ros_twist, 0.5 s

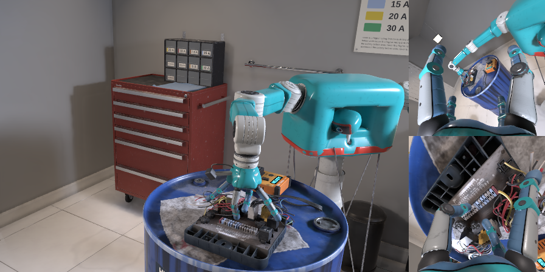R 537 -617 939, 2 -4 -100, -73 69 -4, 32, tips 0 -22 123, 93 0 111, 0 23 123, -96 0 108. L 424 36 1201, -38 -92 -10, -92 38 4, 126, tips 0 73 123, 73 0 123, 0 -73 123, -73 0 123. Camera 1312 -923 1397, -92 24 -30, 24 97 4

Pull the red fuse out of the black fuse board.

right_twist: {linear: {x: -0.006, y: -0.006, z: -0.054}, angular: {x: 0.01, y: 0.08, z: -0.01}}
right_gripper: {position: 0.007}
right_thumb: {thumb_x: 0.000, thumb_y: 0.018, thumb_z: -0.009}
right_index: {index_x: -0.003, index_y: 0.000, index_z: 0.003}
right_middle: {middle_x: 0.000, middle_y: -0.029, middle_z: -0.012}
right_ring: {ring_x: 0.003, ring_y: 0.000, ring_z: 0.002}
left_twist: {linear: {x: -0.001, y: 0.001, z: -0.001}, angular: {x: 0.00, y: 0.00, z: 0.00}}
left_gripper: {position: 0.126}
left_thumb: {thumb_x: 0.000, thumb_y: 0.000, thumb_z: 0.000}
left_index: {index_x: 0.000, index_y: 0.000, index_z: 0.000}
left_middle: {middle_x: 0.000, middle_y: 0.000, middle_z: 0.000}
left_ring: {ring_x: 0.000, ring_y: 0.000, ring_z: 0.000}
